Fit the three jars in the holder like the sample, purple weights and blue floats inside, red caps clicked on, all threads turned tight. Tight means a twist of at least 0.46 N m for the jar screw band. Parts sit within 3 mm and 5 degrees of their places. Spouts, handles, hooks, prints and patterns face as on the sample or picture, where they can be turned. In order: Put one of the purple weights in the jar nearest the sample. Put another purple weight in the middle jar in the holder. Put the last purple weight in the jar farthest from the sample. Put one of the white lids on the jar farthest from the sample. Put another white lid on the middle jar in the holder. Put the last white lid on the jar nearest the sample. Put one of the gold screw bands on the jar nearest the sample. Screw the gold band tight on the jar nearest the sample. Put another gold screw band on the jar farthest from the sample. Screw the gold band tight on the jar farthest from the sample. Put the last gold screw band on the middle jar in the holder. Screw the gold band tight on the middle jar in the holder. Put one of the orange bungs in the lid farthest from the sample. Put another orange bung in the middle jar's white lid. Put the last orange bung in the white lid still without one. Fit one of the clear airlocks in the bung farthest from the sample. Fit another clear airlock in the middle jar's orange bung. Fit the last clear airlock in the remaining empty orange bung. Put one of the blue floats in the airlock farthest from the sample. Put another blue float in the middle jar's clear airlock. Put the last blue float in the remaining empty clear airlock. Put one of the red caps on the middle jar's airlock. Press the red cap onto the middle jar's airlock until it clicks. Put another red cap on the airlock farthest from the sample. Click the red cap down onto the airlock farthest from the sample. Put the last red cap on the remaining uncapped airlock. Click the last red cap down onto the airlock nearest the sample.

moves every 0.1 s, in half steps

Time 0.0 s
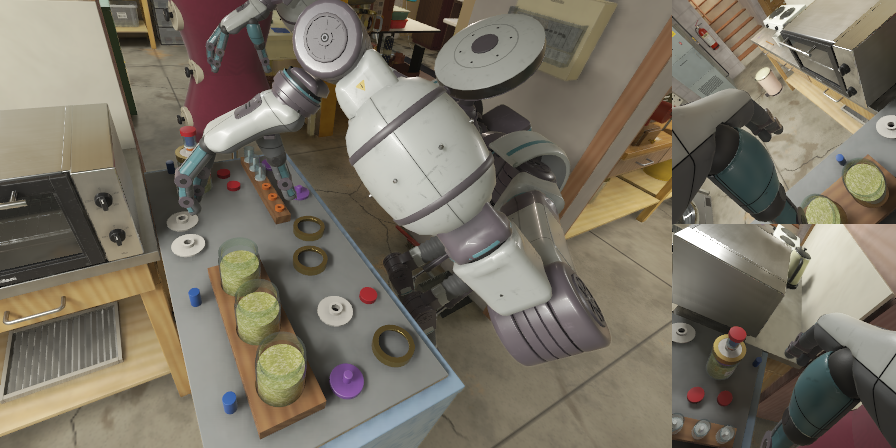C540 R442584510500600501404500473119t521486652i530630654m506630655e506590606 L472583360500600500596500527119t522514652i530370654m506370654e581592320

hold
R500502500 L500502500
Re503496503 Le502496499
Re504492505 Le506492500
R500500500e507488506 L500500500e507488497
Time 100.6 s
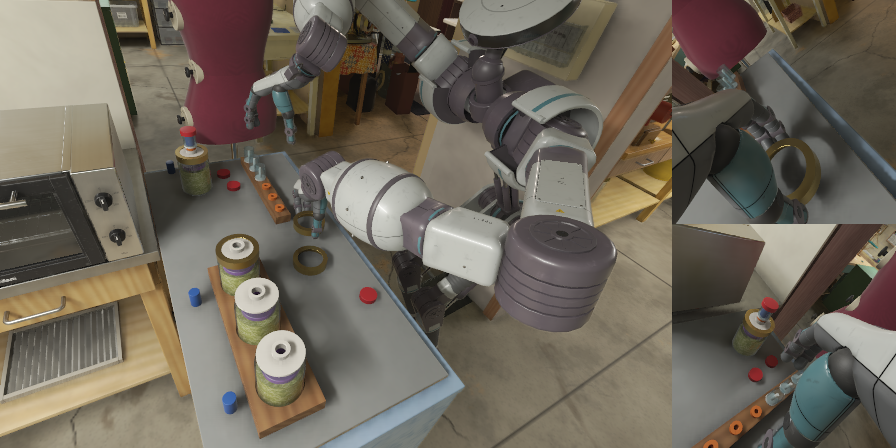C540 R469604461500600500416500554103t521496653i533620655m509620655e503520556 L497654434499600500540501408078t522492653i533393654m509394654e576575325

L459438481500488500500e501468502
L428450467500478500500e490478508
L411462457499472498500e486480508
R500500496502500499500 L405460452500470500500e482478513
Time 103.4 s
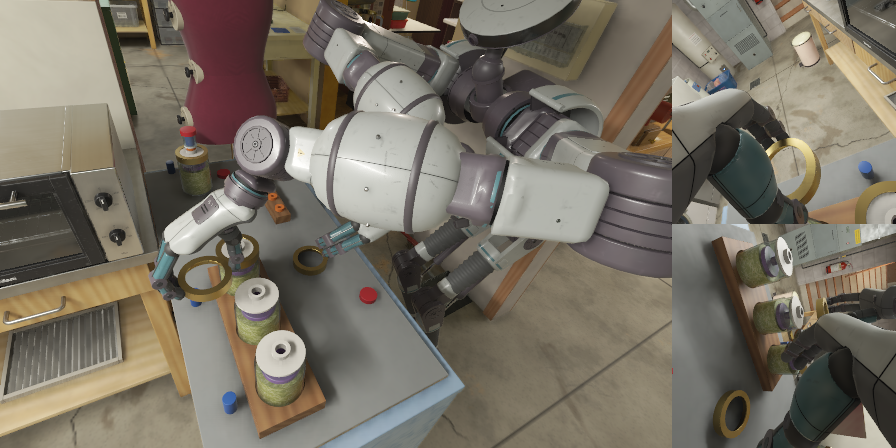C540 R519625389456577546428500431103t521496653i533620655m509620655e504550474 L456619349499600501582500558078t521492653i534393654m509394654e589550324

R508520431509466514500e504574460 L582500433499464498500
R506520430509466514500e506570464 L585504432499464498500
R503520428508466516500e507568467 L585500436499466498500e537502490
R499520430508466516500e507566474 L586500444499470498500e563520480
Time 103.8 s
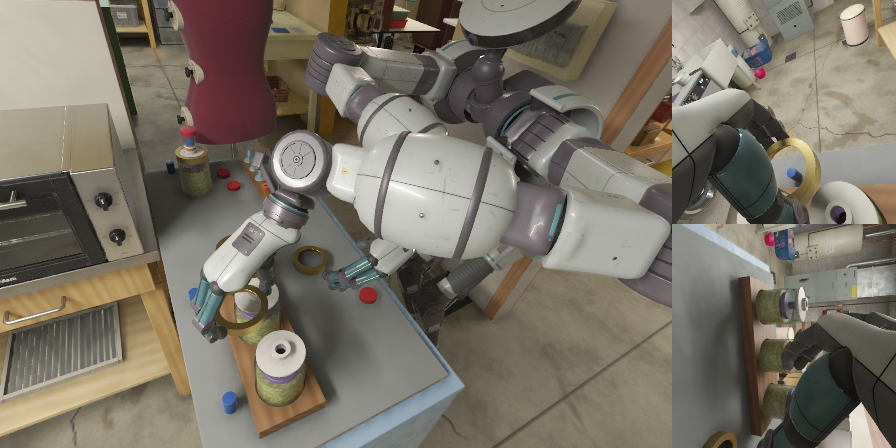C540 R520628373438568539447500415103t521496653i533620655m509620655e505565466 L474619334499600501563500578078t521492653i534393654m509394654e603555318

R495522431506466515500e505570479 L577502454499476498500e560544477
R492520428504466518500e503568486 L562506462499480498500e545542483
R490522427504466518500e506556487 L541510474499486498500e529524491
R485524427504466518500e505548490 L526512484501492497500e519508495
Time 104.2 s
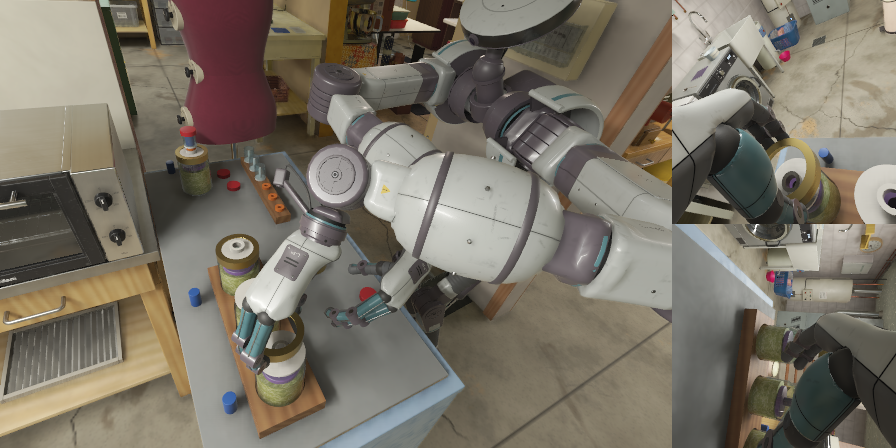C540 R519633355421557523472501404103t521496653i533620655m509620655e507579461 L490620324499600500547500588078t521492653i534393654m509394654e615563314

R481520426502464516500e502544495 L512506493e506504498
R479520427500464517500e499546503 L504502499499500498500
R475520428500466517500e501546502
R474524431500468517500e502518499
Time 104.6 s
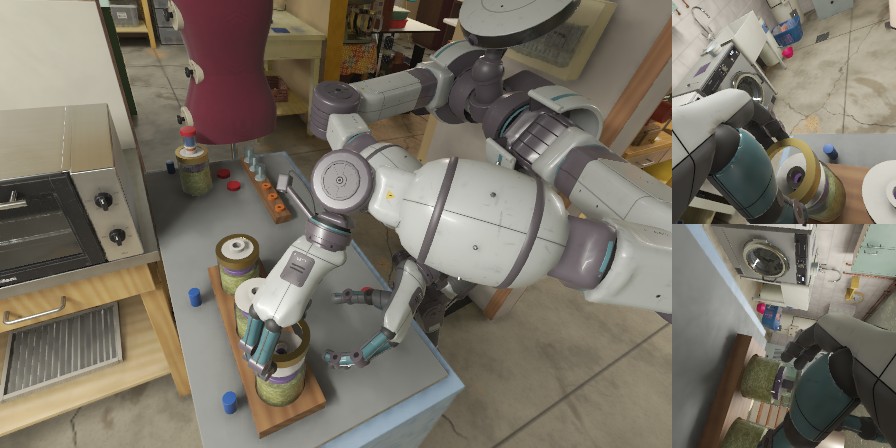C540 R514637338411546504496501400103t521496653i533620655m509620655e508589460 L492621323500600500546500589078t521492653i534393654m509394654e616564314

R477524440499472513500e504476494
R483522455497478510500e505458492 Li500513500m499514498
R489512476498486505500e501470497
Re497486503
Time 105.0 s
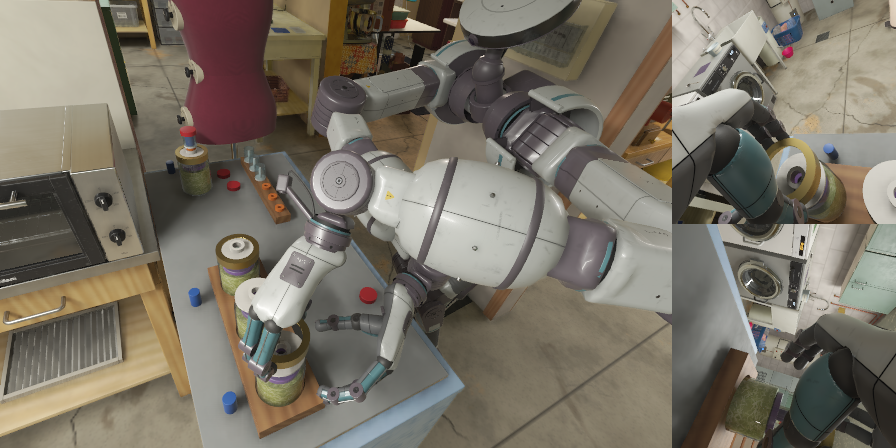C540 R511641327408538490512501401103t521496653i533620655m509620655e510584457 L492621323500600500546500589078t521492653i534393655m509394654e616564314

R496502501
hold
hold
hold
hold
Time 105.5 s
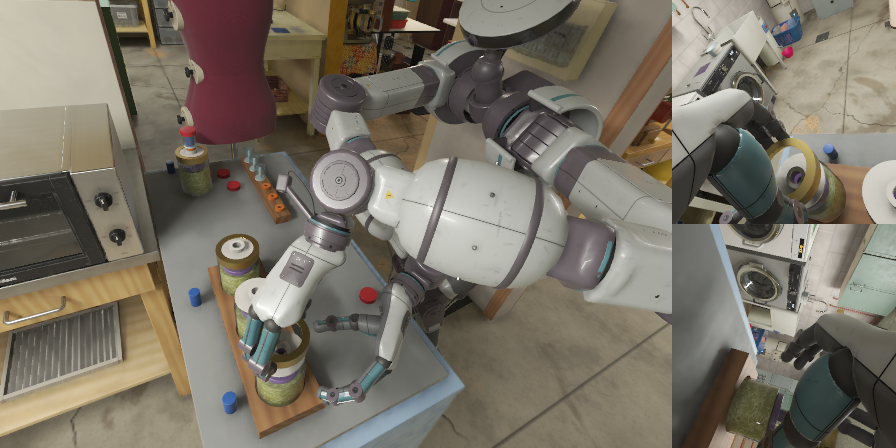C540 R510641327409539489512500401103t521496653i533620655m509620655e510584458 L492621323500600500546500589078t521492653i534393655m509394654e616564314

R500498500
hold
hold
hold
R486504497
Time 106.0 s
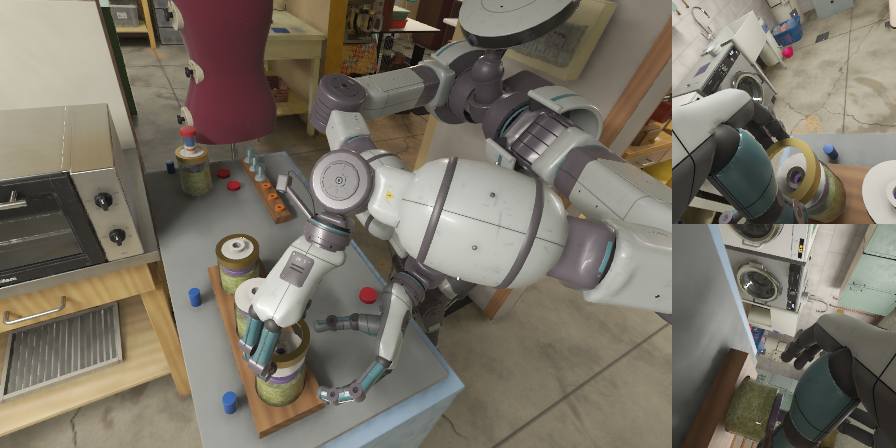C540 R510641327409539489512500401103t521496653i533620655m509620655e510583458 L492621323500600500546500589078t521492653i534393655m509394654e616564314

R470510494
R456516495e496498506
R448520494e496494506
R447520494e497496503
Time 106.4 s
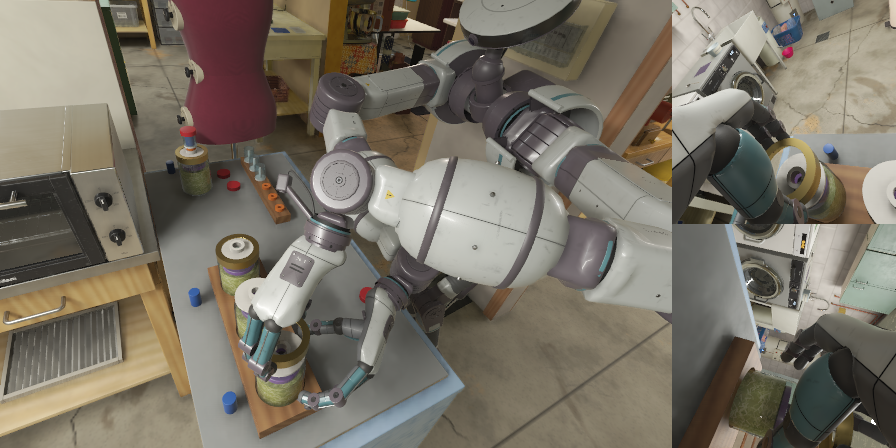C540 R502644326408539489512500401103t521496653i533620655m509620655e509583458 L492620323500600500546500589078t521492653i534393655m509394654e616563314

R453520494t500501500i500499500m500499500e498500501
R462516495500500500500t500504500i500496500m500496500e499496503
R473512497t500504500i500496500
R485506499t500504500i500496500m500496500
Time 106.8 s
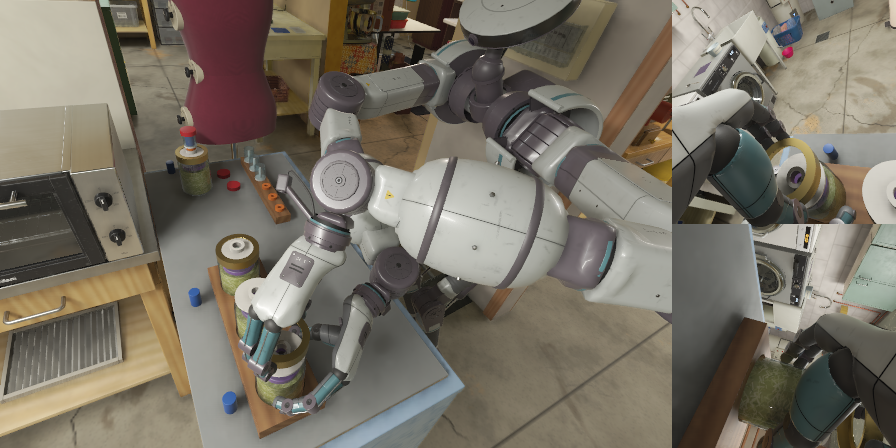C540 R493647325408539489512501401097t521499653i533616655m509617655e509583459 L492620323500600500546500589078t521492653i534393655m509394654e616563314

Rt500504500i500496500m500495500
Rt500504500i500495500
Rt500504500i500496500m500495500
Rt500504500i500495500m500495500
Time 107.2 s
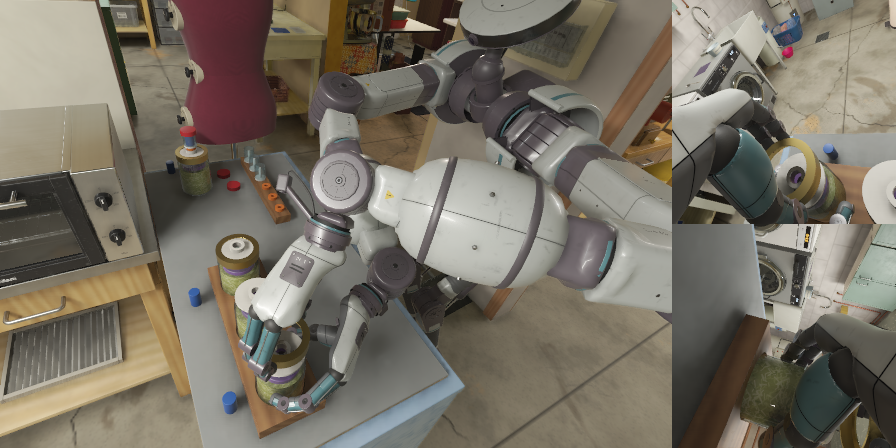C540 R492648325409539489512500401087t522504653i533611655m509612655e509583459 L492621323500600500546500589078t521492653i534393655m509394654e616563314

Rt500504500i500495500m501495500
Rt500504500i501500500m501495500
Ri500498500m500498499
Rt500515500i500492500m500493499
R500500500t501526499i499486500m499488498
Rt501530498i499485500m499486498
Rt502531497i499483500m499484498
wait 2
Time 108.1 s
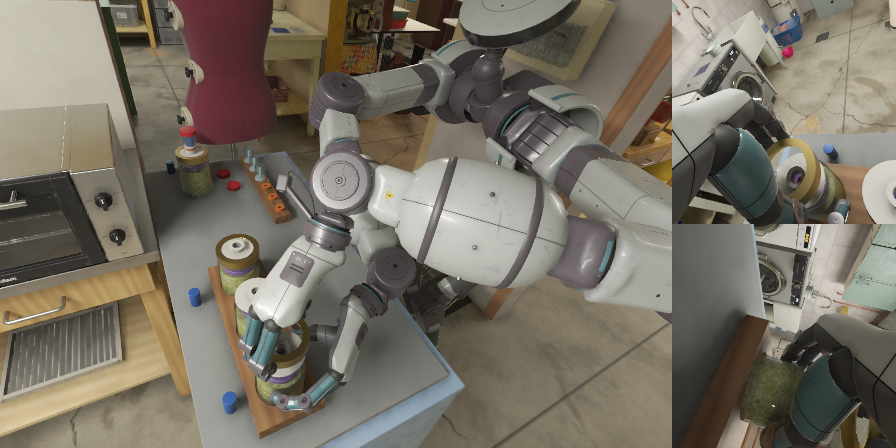C540 R492648325409539489512500401079t522508654i534608655m509608654e509583459 L492621323500600500546500589078t521492653i534393655m509394654e616563314

Ri499484499m500485498 L500512500
L500524500
L500534500
L500538500499500503500
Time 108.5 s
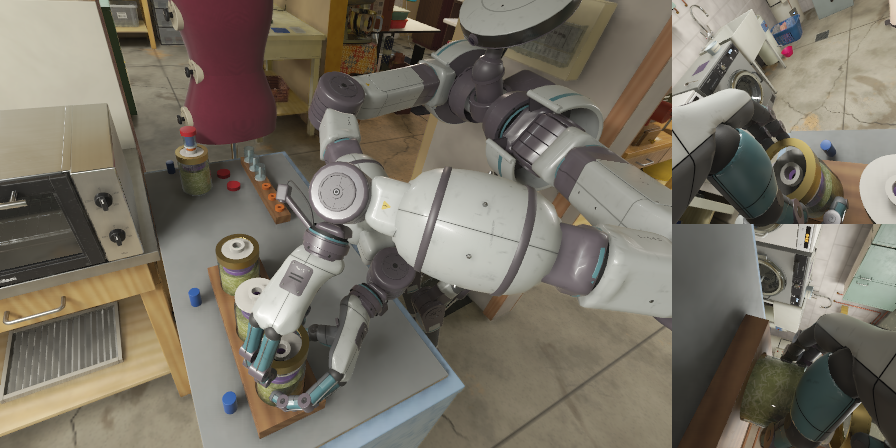C540 R492648325409539489512501401079t522508654i534608655m509608655e509583459 L492626323500600500546500589078t521492653i534393655m509394654e615565313

L500532500
L501522497
L500512500
hold
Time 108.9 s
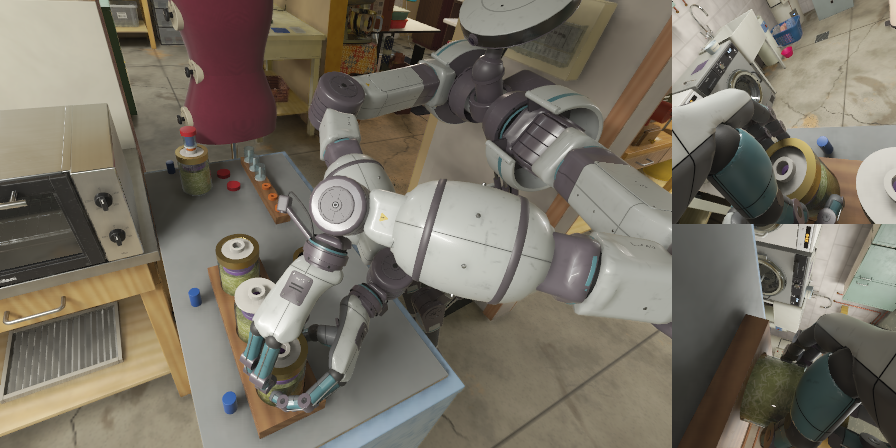C540 R492648325409539489512501401079t522508654i534608655m509608655e509583459 L492630323499600500546501589078t522492653i535393655m508394654e615567313

hold
hold
hold
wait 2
Lt500469497i498516499m500516498
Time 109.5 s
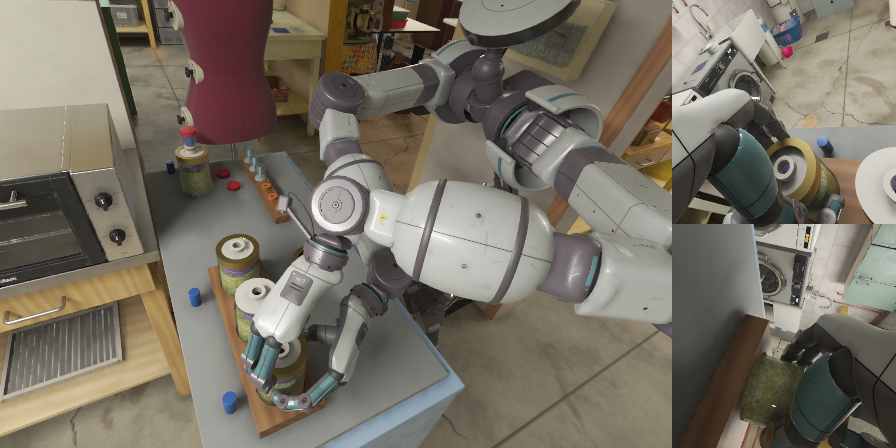C540 R492648325409539489512500401079t522508654i534608655m509608655e509583459 L492630323499600500546501589078t522492653i535393655m508394654e616567313

L500500500502506499500t501466496i498517499m500517497
L499502498501540497500t501465496e537504495
L499502498500576500500
L502502499501588502500
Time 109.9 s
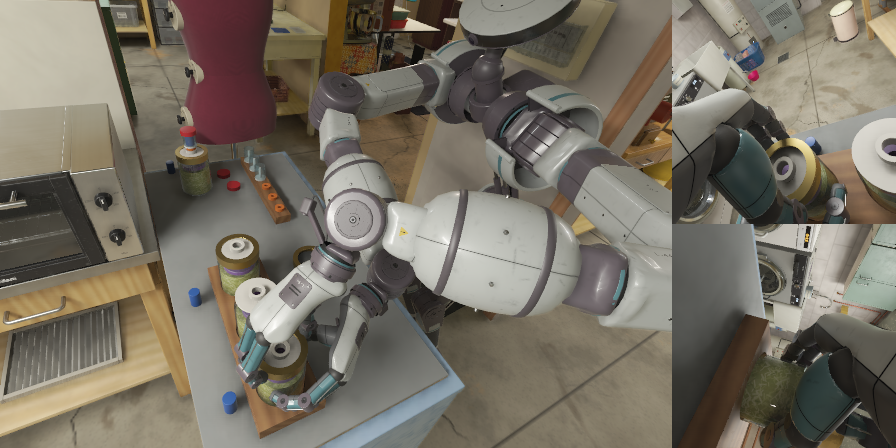C540 R492648325409539489512501401079t522508654i534608655m509608655e509583459 L492630323500600500575500566078t521492653i534393655m508394654e622568312

L501502497503584501500
L499502498502578499500
L498502501501572502500e523508500
L497502499503570501500
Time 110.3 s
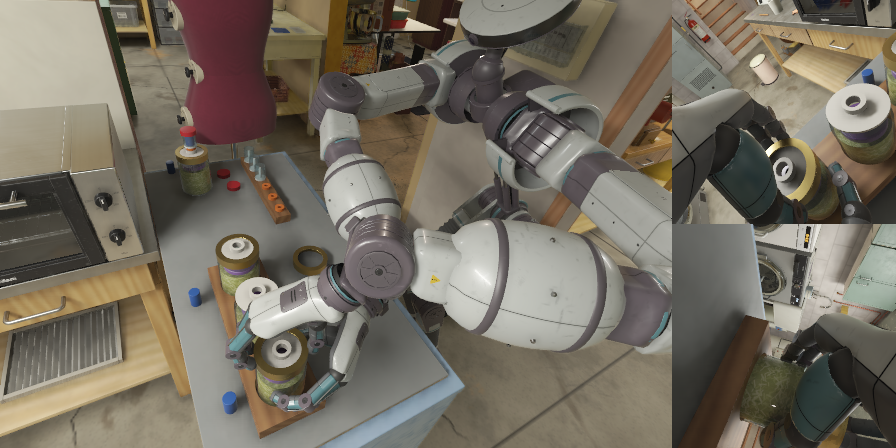C540 R493648325409539489512501401079t522508654i534608655m509608655e509583459 L492630323500600499598501521078t521492653i534393655m508394654e631572311

L497502499502570499500
L498502501502568499500
L498502501502568499500
L498502501502570499500e460494502
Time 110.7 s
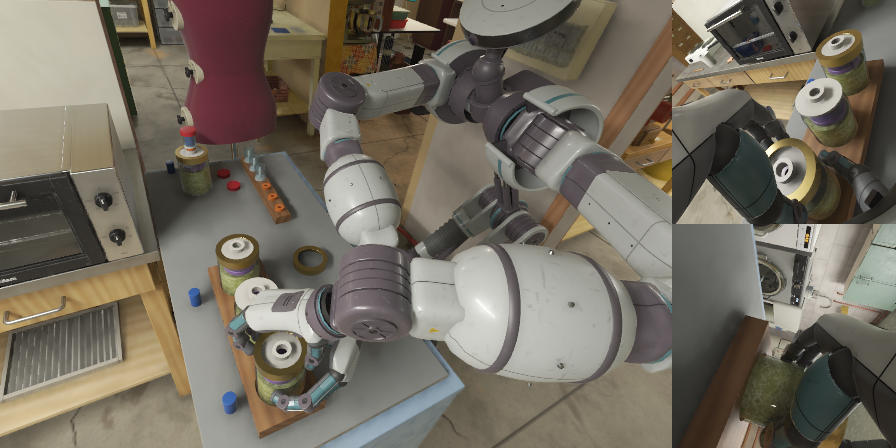C540 R493648325408539489512501401079t522508654i534608655m509608655e509583459 L491630323499600500593501464078t521492653i534393655m508394654e628573311

L498502501502574499500
L498500501502578499500
L498502501500584500500e420496509
L498500501499590498500
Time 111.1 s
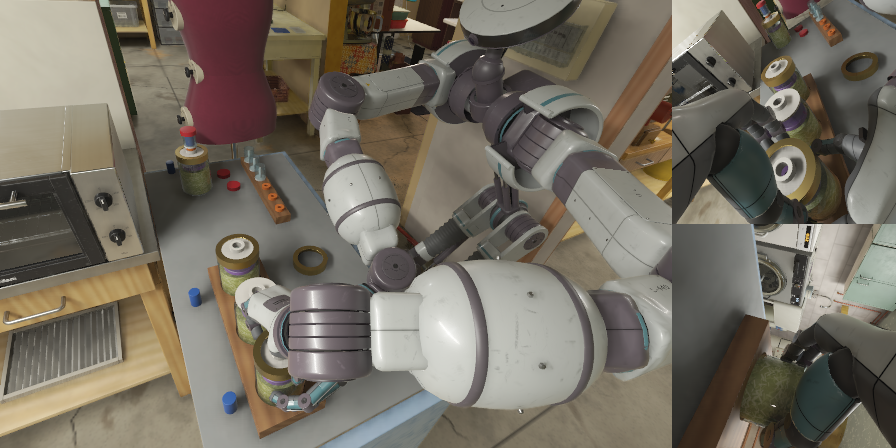C540 R492648325408539489512501401079t522508654i534608655m509608655e509583459 L491630323499600500564501423078t521492653i534393655m508394654e616572312

L498500501499596498500
L498500501499598498500e388496525
L498500501499600498500e389488533
L501500502499600498500
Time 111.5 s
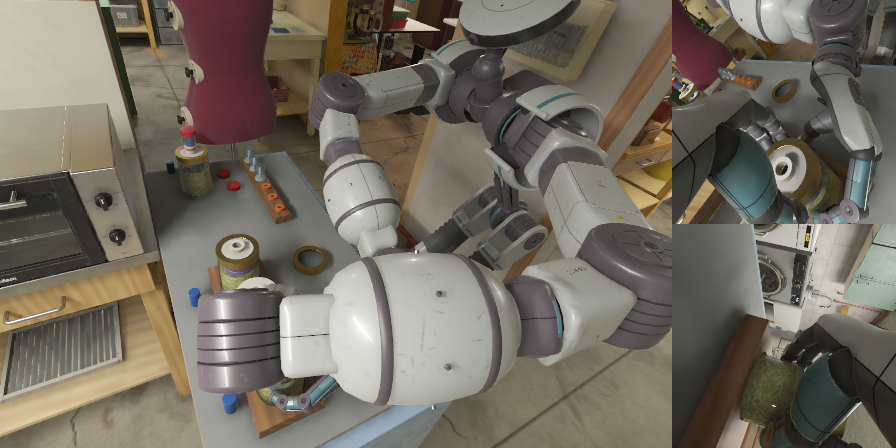C540 R492648325408539489512501401079t522508654i534608655m509608655e509583459 L491631323498600501487501401078t521492653i534393655m508394654e594572317

L501500502497598497500e405492538
L500500500497590497500t501474498i499513499m501513498
L498498501499554496500t500491500i500504500m500505500
L500498500499516496500t500501500i500499500m499500500
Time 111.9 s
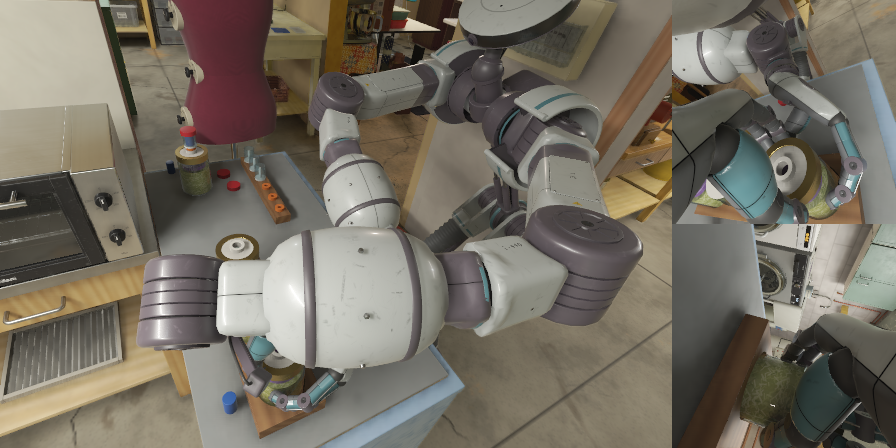C540 R492648325409539489512500401079t522509654i534608655m509608655e509583459 L491631324498600502441501420078t522492653i535393655m509394654e579571324

L502500499497498497500m499499500
Lt499500500
Lt499500500i500499500m500499500
Lt500502500i500497500m500497500
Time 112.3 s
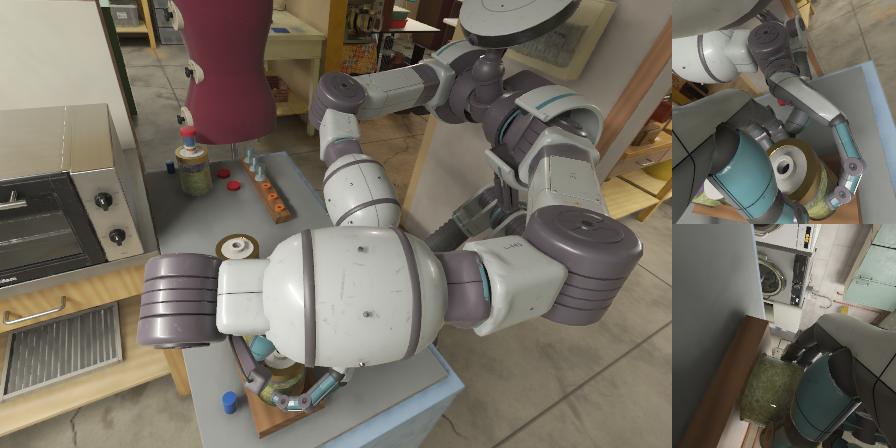C540 R492648325409539489512501401079t522508654i534608655m509608655e509583459 L491631323500600501441500419083t521495653i534391655m508392654e579571324

L500500500t500506500i499493500m501493500
L502500499500494500500t500508500i499492500m501492500
L502500499500456500500t500505500i499495500e532496484
L502500499500414500500
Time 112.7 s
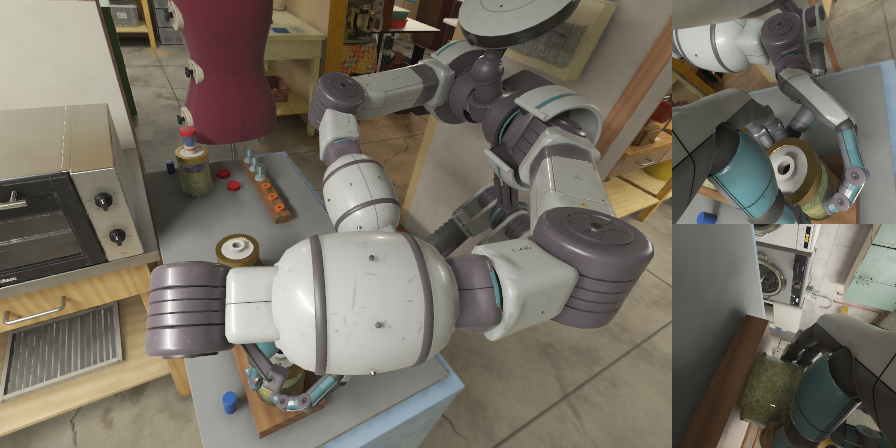C540 R492648325409539489512500401079t522508654i534608655m509608655e509583459 L491631324500600500461500408098t521502653i533383655m509384655e581571323

L503498497500394500500t500499500e598508459
L504498499501392502500e614506461
L503498501501392504500
Re500500500 L503500501503392503500e624504471
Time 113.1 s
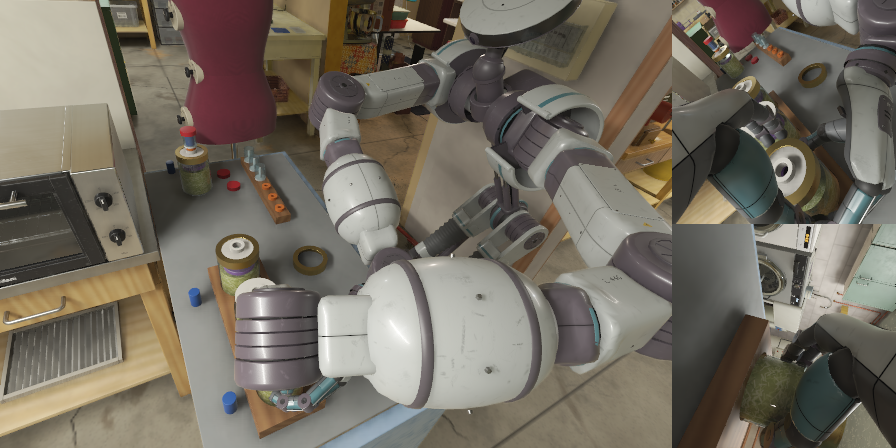C540 R492648325409539489512501401079t522508654i534608655m509608655e509583459 L491631323501600499539499408097t521501653i533383655m509383654e603572315

L502500499503400503500
L500498500501408504500
L501498502501416504500
L501498502501424504500e567498496
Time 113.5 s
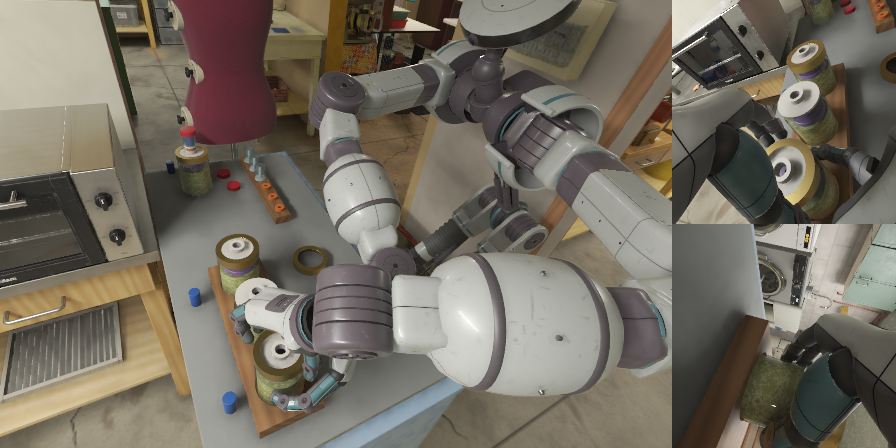C540 R492648325409539489512501401079t522508654i534608655m509608655e509583459 L491631323501600500588499452097t521501653i533383655m509383654e622573312

L500498500499430503500
L500498500499432503500
L501500502499432503500
L500500500499432503500
